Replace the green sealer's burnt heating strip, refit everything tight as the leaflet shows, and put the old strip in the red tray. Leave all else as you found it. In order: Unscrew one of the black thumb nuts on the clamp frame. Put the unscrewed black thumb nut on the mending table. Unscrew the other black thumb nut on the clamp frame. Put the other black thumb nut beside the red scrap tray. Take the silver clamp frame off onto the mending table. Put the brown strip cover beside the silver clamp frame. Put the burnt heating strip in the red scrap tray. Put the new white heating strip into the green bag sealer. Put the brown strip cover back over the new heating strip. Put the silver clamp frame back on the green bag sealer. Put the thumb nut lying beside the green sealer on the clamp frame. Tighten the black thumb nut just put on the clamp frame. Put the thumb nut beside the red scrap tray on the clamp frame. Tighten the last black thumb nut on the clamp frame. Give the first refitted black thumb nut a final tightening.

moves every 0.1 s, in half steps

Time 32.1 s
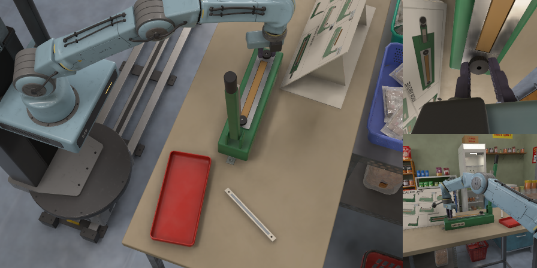C563 R542809475500600500402500479027e462750462

R496498511500394500500
R495498509500394500500e496496485
R492498506500394500500e498494481
R491498505500394500500
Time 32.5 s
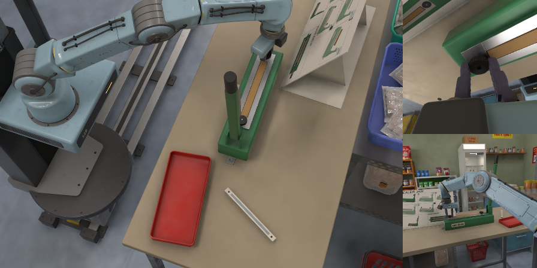C563 R541809477500600500448500415027e462749459

R490498503500394500500
R488498501500394500500
R489498499500394500500
R489498496500396500500
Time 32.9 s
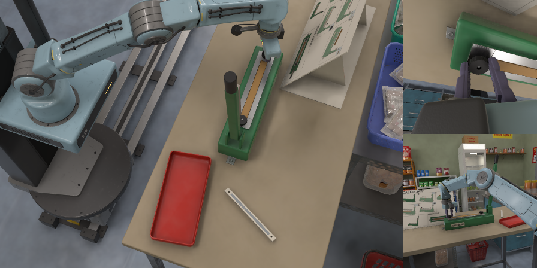C563 R538809477499600500525500403027e461747456

R489498493500392500500
R491498492500392500500
R493500491500396500500
R494500489500400500500e498500471
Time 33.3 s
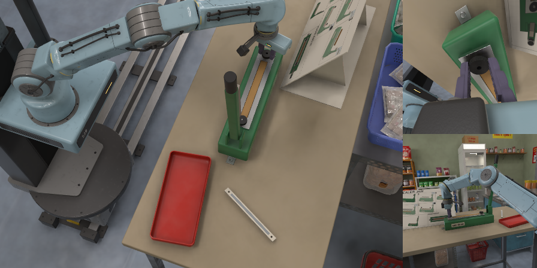C563 R536808476499600499582500443027e460745452

R497500490502400499500
R499500488502398499500
R500498490500418500500
R501494494500458500500
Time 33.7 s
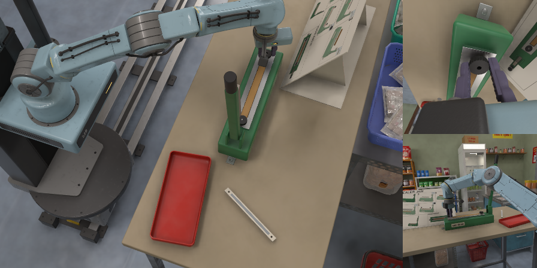C563 R536808473500600500599501514027e460745447

R500492500
hold
hold
hold
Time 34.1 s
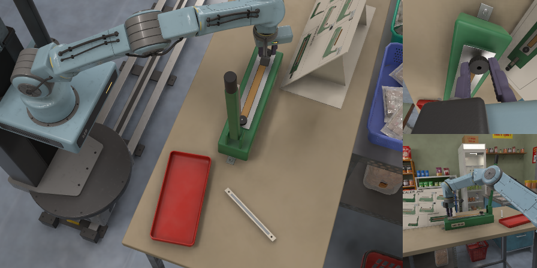C563 R536807473500600500599500516027e460745447

R498482501500502500500
R498468504500508500500
R494476512500528500500
R489496521500550500500
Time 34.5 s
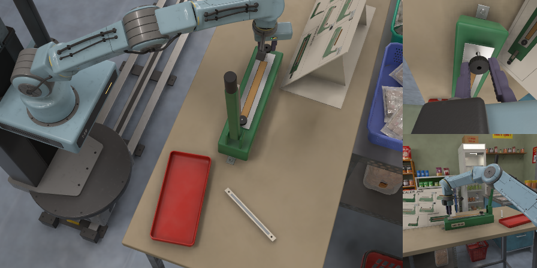C563 R535803474500600500600500505027e459743448

R483508531498572501500e487478535
R478512537498588501500e480470562
R479514542500594500500e477470571
R481512538499592498500e480478556
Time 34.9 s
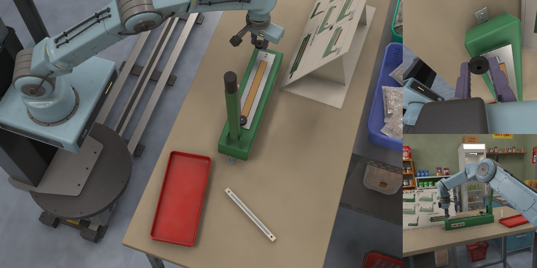C563 R531805482500600500584500446027e455737460

R480514536500590500500e484486541
R478516537500590500500
R478516540500592500500
R479518542500594500500
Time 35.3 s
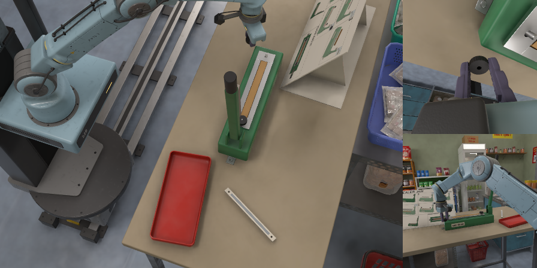C563 R526809492500600500521500402027e451734468

R481526538500590500500
R484536528500572500500
R488546520500552500500
R493554513501532502500
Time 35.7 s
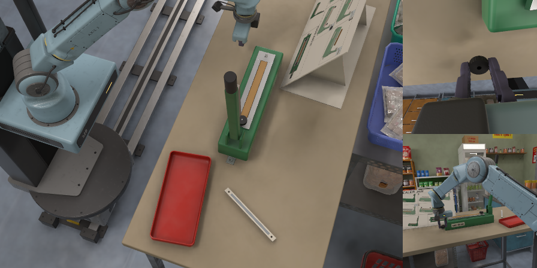C563 R523817497500600500472500404027e450735476

R496554508500518500500
R498548504500508500500
R498538501
R499522498
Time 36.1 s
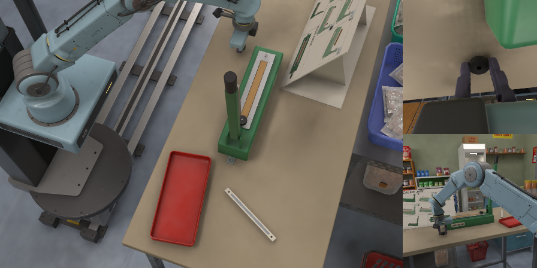C563 R523826498500600500467500406027e452739478

R500506500
hold
hold
R500500500500502500510
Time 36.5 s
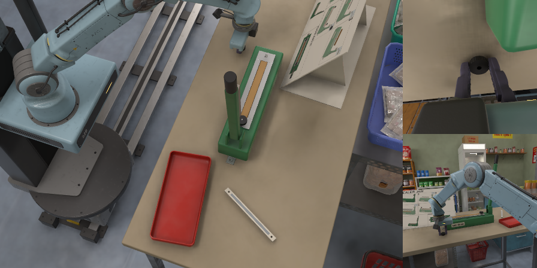C563 R523827498500600500467500406027e453739478

R500500500500502500505
hold
hold
R500500500500500500505
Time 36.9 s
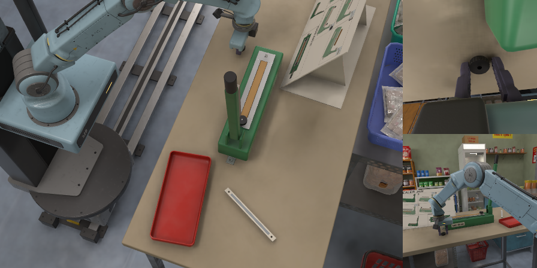C563 R523827498500600500466500406032e453739478

R502498503
R502492506
R501472504
R500452497499504498500
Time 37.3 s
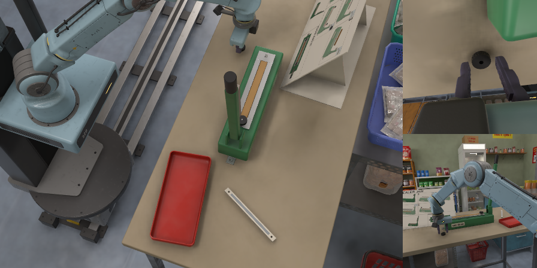C563 R523825499500600500466500406037e452739478

R501440482499520498500
R502444463498540497500
R502458438495566494500
R499474417494586492500
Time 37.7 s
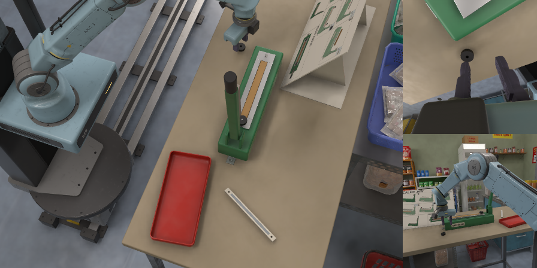C563 R523812489503600496432499426037e447732477

R498482407492596493500
R499482402489602493500
R498482400486604495500
R496482401487602500500
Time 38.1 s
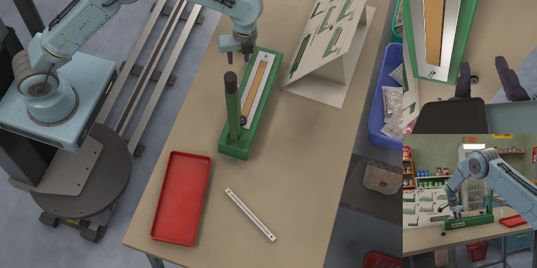C563 R522809470502599487401500485037e445729476

R496484401488604501500
R496484401488604501500
R495482402488604504500
R493482404491602507500
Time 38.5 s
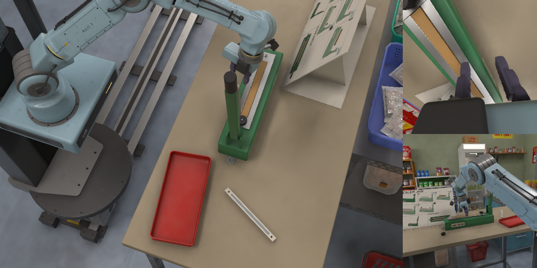C563 R521804445484597483427500568037e450735474

R493482404493602511500
R494482408494602512500
R496486417496594511500
R496488427497582510500
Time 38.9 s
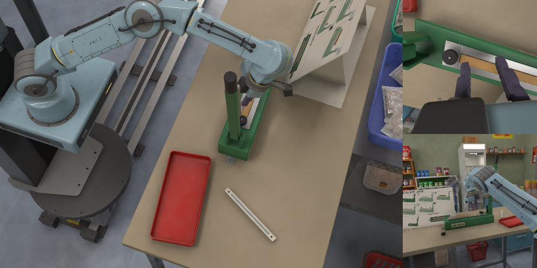C563 R520801428470595495485500599037e459745460

R496490447501562507500
R498494466501540504500
R499496486500518503500
R499500496
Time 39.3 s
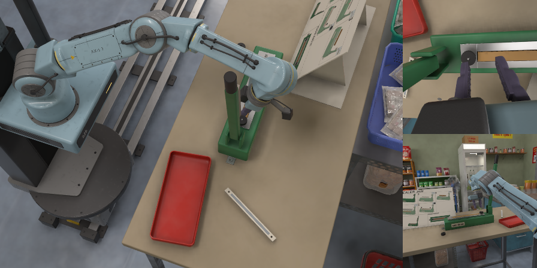C563 R519799420466594506519500598037e462750451

hold
hold
R497508487
R493518475
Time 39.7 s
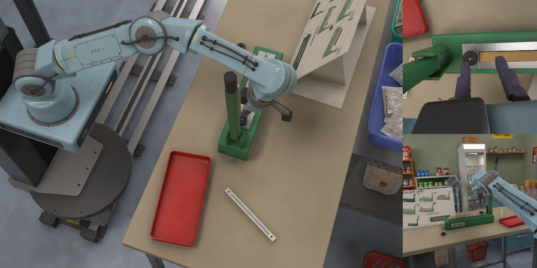C563 R519800418466594506519501598037e462750450

R492528471
R492532476
R496532485500500497500
R499526496500500497493
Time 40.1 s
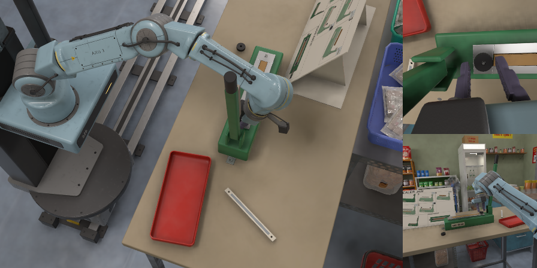C563 R517807413467594506519500598037e463751449

R502516506500500500500
R502506509500500500485
R501502504
hold
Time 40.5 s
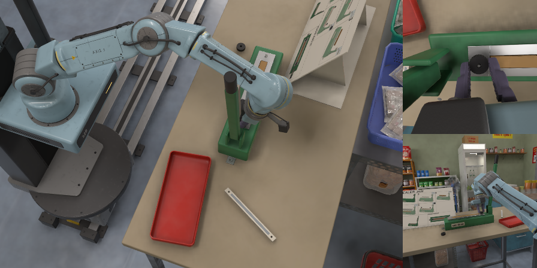C563 R518808415467594506519500598027e463751451

hold
R499502498498492501492
R503502498498450501500
R509502498500406500500
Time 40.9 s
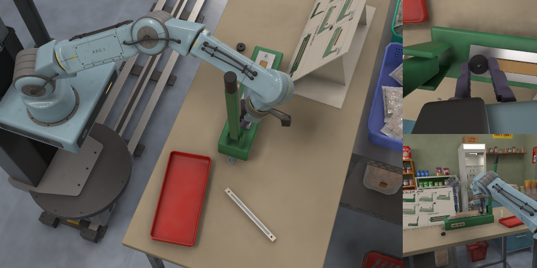C563 R519808415466594498493500600026e463751452

R512502499500386500500
R511502501498382501500
R511502504498382501500
R508500507498384501500
